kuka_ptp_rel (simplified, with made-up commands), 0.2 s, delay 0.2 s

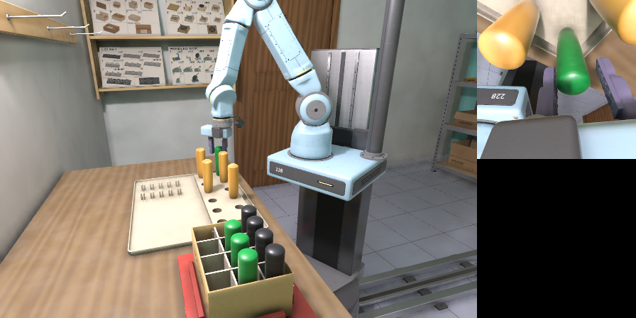R joints 51 25 20 140 -31 21 -28, 328 -184 108, 0 1 -100, 26 -97 -1, 41. Torso joints 515. Camera 996 536 427, -68 -66 -33, -69 72 -2

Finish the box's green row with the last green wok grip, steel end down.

GRIP(27.3)
